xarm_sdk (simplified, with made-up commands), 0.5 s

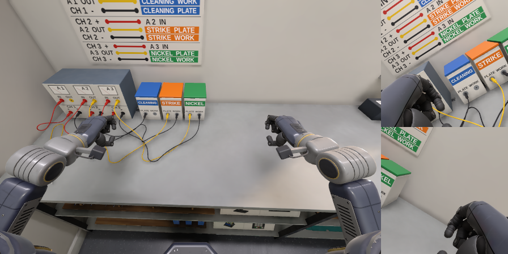R 471 -276 179, 47 15 -87, 88 0 48, 10, tips 17 29 106, 18 65 108, 6 43 74, -10 40 66, -21 39 59. L 470 266 181, 48 -14 -87, -88 0 -48, 10, tips 17 -29 106, 18 -65 108, 7 -44 74, -10 -40 66, -21 -39 60. Base. Head 0 46. Camera 111 -4 582, 70 0 -72, 0 -100 0
right.set_servo_cartesian([470.8, -275.8, 178.7, 151.0, -7.7, 94.0])
right.set_gripper_position(88)
right.move_thumb(17.4, 29.0, 106.4)
right.move_index(17.8, 64.8, 107.6)
right.move_middle(5.8, 43.1, 74.3)
right.move_ring(-9.9, 40.2, 66.3)
right.move_little(-21.4, 39.1, 59.5)
left.set_servo_cartesian([469.9, 266.3, 181.1, -151.0, -7.0, -93.9])
left.set_gripper_position(93)
left.move_thumb(17.5, -28.9, 106.2)
left.move_index(17.6, -64.7, 107.9)
left.move_middle(6.6, -44.0, 73.6)
left.move_ring(-9.9, -40.4, 65.8)
left.move_little(-21.1, -39.5, 59.7)
base.move(0.0, 0.0, 0.0)
head.move(-0.1, 45.8)

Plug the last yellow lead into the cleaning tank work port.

right.set_servo_cartesian([471.5, -273.2, 179.0, 151.1, -7.5, 94.0])
right.set_gripper_position(89)
right.move_thumb(18.1, 28.4, 106.4)
right.move_index(17.8, 64.8, 107.5)
right.move_middle(5.7, 43.1, 74.4)
right.move_ring(-9.9, 40.4, 66.0)
right.move_little(-21.0, 39.3, 58.6)
left.set_servo_cartesian([470.7, 268.9, 180.0, -151.0, -7.3, -93.8])
left.set_gripper_position(90)
left.move_thumb(17.4, -28.6, 106.3)
left.move_index(17.6, -64.5, 107.8)
left.move_middle(6.6, -44.0, 73.7)
left.move_ring(-9.8, -40.1, 65.1)
left.move_little(-21.7, -39.6, 59.3)
base.move(15.3, 63.5, 12.8)
head.move(-0.1, 45.9)
